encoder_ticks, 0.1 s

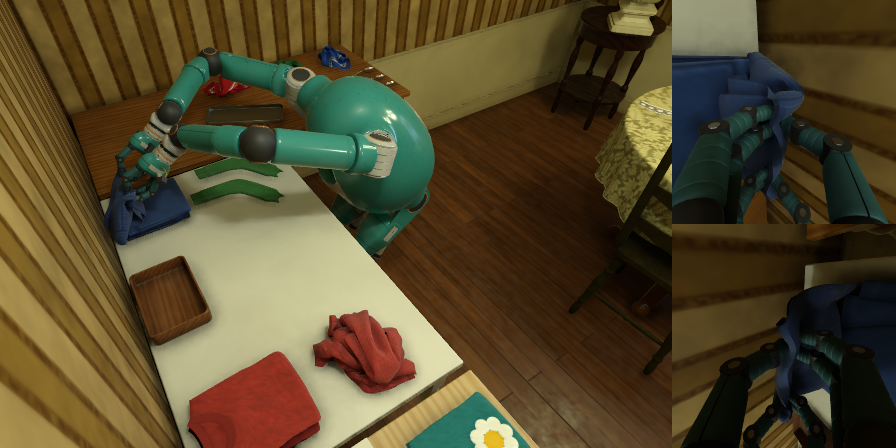R joints 119 75 -82 101 52 -50 -113, 727 -202 125, 80 13 -59, -59 -3 -81, 3, tips 0 -1 144, 12 21 144, -12 17 146. L joints 143 25 -107 71 -118 58 94, 727 -94 131, 81 -5 -58, 58 3 81, 0, tips 0 3 143, 12 -16 144, -12 -13 148. Torso joints 313. Base. Camera 663 1040 958, -34 -62 -71, -87 48 -1
3400,2902,1109,3201,2645,1484,762,3,0,-1,144,12,21,144,-12,17,146,3678,2331,834,2856,705,2712,3121,0,0,3,143,12,-16,144,-12,-13,148,313,0,0,2048

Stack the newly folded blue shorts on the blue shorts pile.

3364,2928,1114,3270,2567,1481,834,0,0,24,126,12,6,139,-12,-8,136,3676,2336,820,2925,651,2735,3199,0,0,-21,127,12,-3,139,-12,15,134,313,0,0,2048
